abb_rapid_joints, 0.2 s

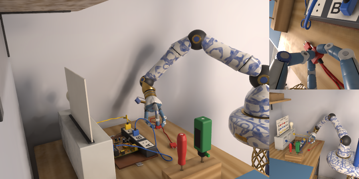R joints 51 53 11 84 36 74 43, 500 -195 75, 22 73 -65, -18 -62 -76, 14, tips 0 -6 140, 18 4 145, -19 4 144. Torso joints 526. Base. Camera 1015 659 520, -42 -87 -26, -89 45 -6
MoveAbsJ [51.4,52.7,10.6,83.6,36.3,74.0,43.3], vmax, fine, tool0;
g_MoveTo 13.7;
Set_thumb [0.0,-6.2,139.9];
Set_index [18.4,3.7,144.6];
Set_middle [-19.2,3.9,144.4];
Set_torso [526.4];
Set_base [0.0,0.0,0.0];

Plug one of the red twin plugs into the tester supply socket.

MoveAbsJ [49.0,46.5,7.7,84.3,31.8,76.7,48.5], vmax, fine, tool0;
g_MoveTo 0.5;
Set_thumb [0.0,-0.3,136.6];
Set_index [-9.9,-5.1,127.2];
Set_middle [9.8,-4.1,127.4];
Set_base [0.1,0.0,0.0];
